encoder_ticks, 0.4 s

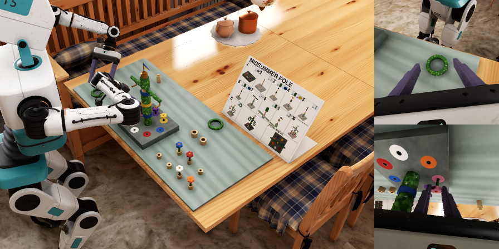R joints 85 9 -101 109 42 -90 103, 485 24 81, 65 0 -76, -2 100 -2, 28. L joints 90 61 -113 80 134 -91 57, 359 302 61, -49 -51 -70, -72 69 0, 91. Torso joints 277. Base. Camera 96 -1437 1351, 29 68 -68, 92 -39 0
3015,2150,901,3290,2527,1024,3220,28,3076,2742,764,2962,3575,1011,2695,91,277,0,0,2048

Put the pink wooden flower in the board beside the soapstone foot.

3006,2150,893,3287,2513,1029,3224,48,3076,2742,764,2961,3576,1011,2695,91,277,0,0,2048
